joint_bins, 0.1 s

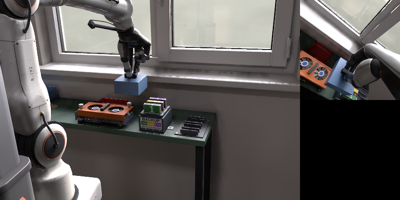R joints 16 -7 110 -2 47 -27, 601 -102 224, 0 1 -100, 99 -11 0, 10, tips 21 49 176, 34 80 178, 9 80 177, -14 61 79, -31 59 73. Torso joints 359. Base. Camera -539 -453 546, 91 22 -35, 22 -97 -4

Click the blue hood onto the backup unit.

139 131 125 134 132 115 0 128 128 128 128 128 128 128 128 128 128 128 128 128 128 128 128 128 128 128
